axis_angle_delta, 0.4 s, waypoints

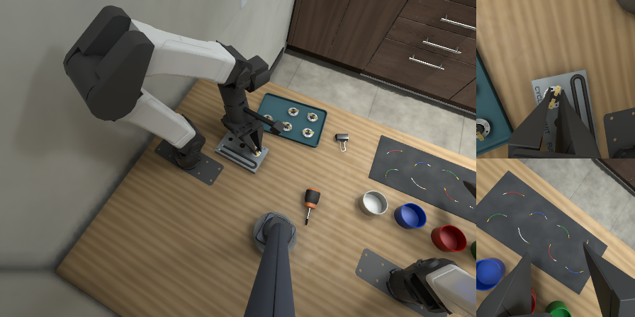R 331 -331 125, 49 21 -84, 74 -61 28, 75. L 169 144 35, -14 -37 -92, -93 37 0, 14. Camera -109 32 623, 35 22 -91, 53 -85 0

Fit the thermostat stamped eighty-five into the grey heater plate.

left position: 0.0 -0.4 -0.3; rotation: -0.97 0.22 -0.05 3.6; gripper: 0.4
